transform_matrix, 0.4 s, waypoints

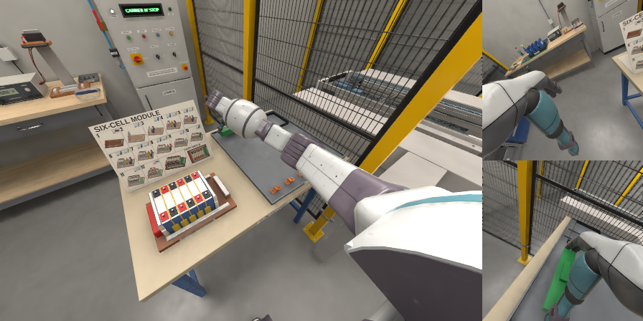R 930 -374 55, 20 3 -98, 15 -99 0, 119, tips 22 -28 144, 30 141 147, 6 141 148. L 458 519 329, 1 -1 -100, -94 -34 0, 119, tips 21 13 152, 30 -130 154, 6 -130 154. Base. Head -28 46. Camera 171 -37 617, 61 -33 -72, -47 -88 0
right matrix: 0.968 0.154 0.200 0.930 0.151 -0.988 0.031 -0.374 0.202 0.000 -0.979 0.055; gripper: 0.119; thumb: 0.022 -0.028 0.144; index: 0.030 0.141 0.147; middle: 0.006 0.141 0.148
left matrix: 0.343 -0.939 0.005 0.458 -0.939 -0.343 -0.005 0.519 0.007 -0.003 -1.000 0.329; gripper: 0.119; thumb: 0.021 0.013 0.152; index: 0.030 -0.130 0.154; middle: 0.006 -0.130 0.154
base: 0.000 0.000 0.000
head: -0.488 0.802

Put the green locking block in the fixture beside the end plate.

right matrix: 0.892 0.412 0.185 0.864 0.404 -0.911 0.083 -0.330 0.203 0.000 -0.979 0.087; thumb: 0.021 -0.011 0.150; index: 0.030 0.124 0.153; middle: 0.006 0.132 0.151
left matrix: 0.343 -0.939 0.006 0.456 -0.939 -0.343 -0.004 0.519 0.006 -0.005 -1.000 0.330
